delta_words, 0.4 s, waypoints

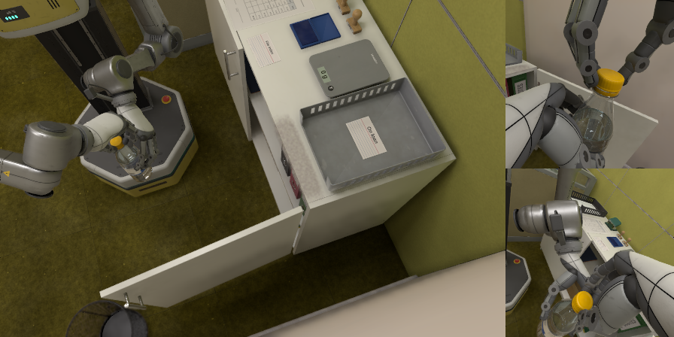R -366 847 412, -3 100 1, 57 1 82, 19, tips 16 33 133, 27 72 136, 6 64 134, -11 65 131. L -373 955 412, -35 68 -65, -89 -2 46, 51, tips 13 -17 134, 25 -82 136, 7 -87 135, -10 -85 131. Camera 1867, -4 93 37, 100 4 0

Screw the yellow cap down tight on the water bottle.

R up 1 tipnear 1 open 2t500499500i499500500m500501500r500500500 L up 1 tipaway 0 close 15t496478496i499509499m500506499r499505500
